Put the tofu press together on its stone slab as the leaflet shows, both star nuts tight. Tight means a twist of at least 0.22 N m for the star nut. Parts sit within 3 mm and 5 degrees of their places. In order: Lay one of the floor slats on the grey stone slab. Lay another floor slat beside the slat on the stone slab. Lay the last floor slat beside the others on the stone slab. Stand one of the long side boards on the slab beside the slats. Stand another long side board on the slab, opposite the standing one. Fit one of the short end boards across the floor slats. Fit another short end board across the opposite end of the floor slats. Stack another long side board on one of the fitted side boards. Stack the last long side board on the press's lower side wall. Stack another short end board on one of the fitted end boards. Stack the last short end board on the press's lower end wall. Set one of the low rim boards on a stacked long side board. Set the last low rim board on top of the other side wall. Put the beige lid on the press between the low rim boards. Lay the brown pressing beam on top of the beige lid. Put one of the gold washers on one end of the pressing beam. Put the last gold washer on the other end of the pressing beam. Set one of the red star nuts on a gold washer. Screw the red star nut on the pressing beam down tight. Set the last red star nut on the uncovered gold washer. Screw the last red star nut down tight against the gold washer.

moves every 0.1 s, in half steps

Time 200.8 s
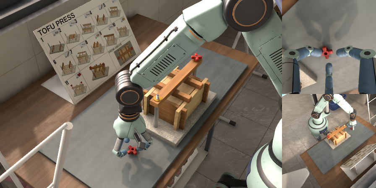C543 R494701408501600499401501514039t500473633i524514633m476514633e557580413

R499502502
R501512504
R504522506503500499500
R503524503
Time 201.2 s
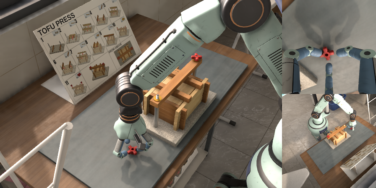C543 R494704409501600500401501514039t500473633i524514633m476514633e556581414

R500520500
R500512500
hold
hold
Rt500505500i495497500m504498500
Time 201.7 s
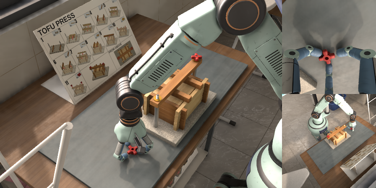C543 R494707409501600500401501514039t500473633i524514633m476514633e554582414

hold
Ri495497500m504497500
Rt500503500i495497500m504497500
Rt500498500i499500500m504497500
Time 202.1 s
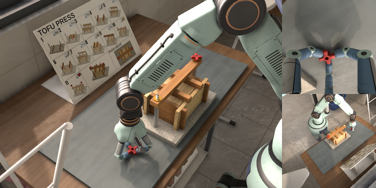C543 R494707409501600500401501514030t500477633i519511634m480511633e554582414

Rt500500499i497498498m502499499
Rt500502498i495497496m505498497
Rt500506497i492495495m506497495
R500496500t500505497i493496496
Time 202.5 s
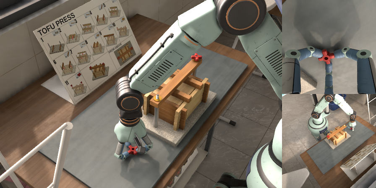C543 R494707409501600500401501514028t500477632i518510632m482510632e554582414

R500478500500502500500
R500454500
R501420503500506500500i495496497m505497498
R502390505500510500500
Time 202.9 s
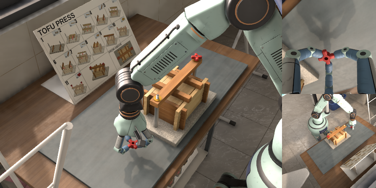C543 R494696409501600500401501517027t500477632i518511632m482510631e560578414

R506374508500512500500
R510370514498514499500
R517376525499514497500
R527384537501514498500
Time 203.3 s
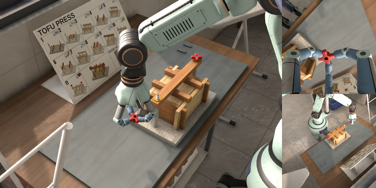C543 R497669413501600499404501526027t500477632i518510632m482510632e575569414

R539414552501512498500
R552444564501512498500i495495496m505497497
R559474573501510498500
R558494571501508498500
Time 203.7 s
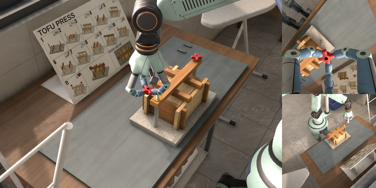C543 R507655426501600499406501535027t500477632i518510632m482510632e588565416

R541510552
R522518527503502499500
R507514509
hold
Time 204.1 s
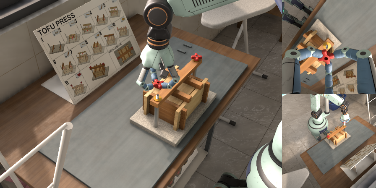C543 R513657433501600500407501537027t500477632i518510632m482510632e592564416

hold
hold
R500520500499502497500
R501538498498502495500
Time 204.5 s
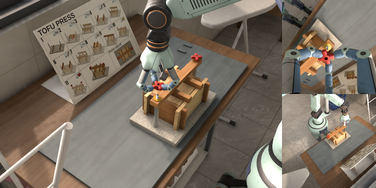C543 R514660433502600499407502538027t500477632i518510632m482510632e591564416

R500538500499500496500
R500526500
R500512500i496495497m504497497
hold
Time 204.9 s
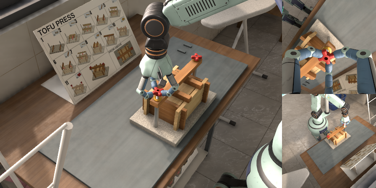C543 R514665433504600499407504537027t500477632i518509632m482510631e587565417

R500500500
hold
hold
R500504500
R500510500
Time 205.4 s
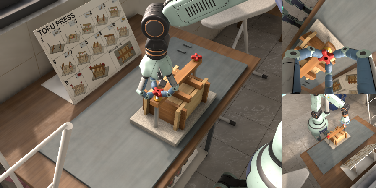C543 R514666433504600499407504537027t500477632i518509632m482509631e587565417

R500512500
R500510500
R500510500
R500510500
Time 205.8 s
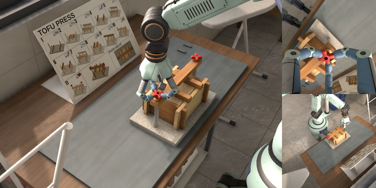C543 R514668433504600499407504537027t500477632i518509632m482510631e586565417

R500506500
R500500500
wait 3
Rt500505498m503496499
hold
R500500500500504500500
R501500503500534500500
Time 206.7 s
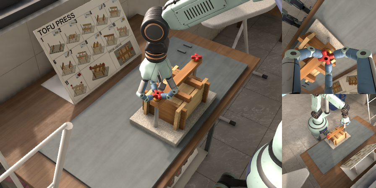C543 R514668433504600499408504538027t500477632i518509632m482509632e586565417

R503502503500568500500
R505502504500586500500
R505502504500590500500
R506502502500590500500
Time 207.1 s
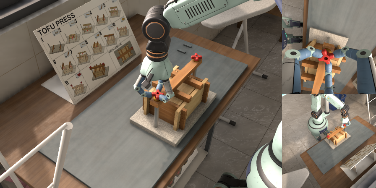C543 R514668434503600498444504583027t500477632i518509632m482509632e587565418

R506502502500590500500
R506502500501588498500
R506502500501590498500
R507502498500590500500
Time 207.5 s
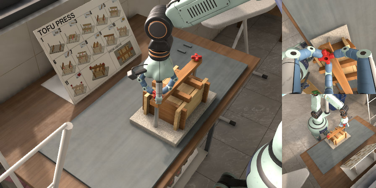C543 R516668434502600497509503600027t500477632i518509632m482509632e588565417

R507502498500586500500
R504502499500556500500
R501502498500520500500
hold
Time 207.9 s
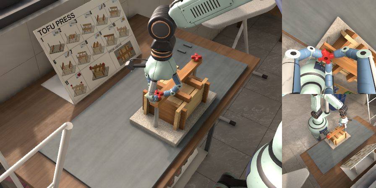C543 R516668433500600496549503587027t500477632i519509632m482509632e590564417

hold
R500500500t500503499i497498499m502498499
R500498500t500501500i499500500m501500500
R500492500t500498500i502501500m498501500
R500486500t500496500i504502500m496502500
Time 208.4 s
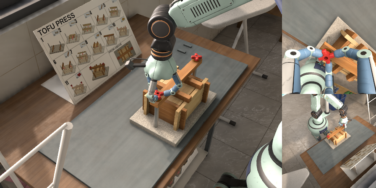C543 R516668433500600496549503587029t500476632i519510632m481510632e590564417

R500478500t500492500i509505500m491505500
R500474500t500488507i518511514m481511514
R502480501504500499500t500480514i518512514m481512514
R503490503506500500500
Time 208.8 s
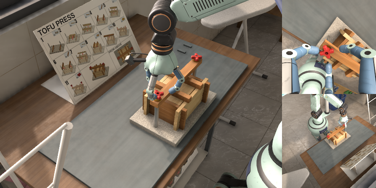C543 R516663434500600498549502587065t500462640i536520643m464520643e592563416

R505502510504500499500i506504503m494504503
R507510515t500496502
R509510516t500499500
R505504516500498500500
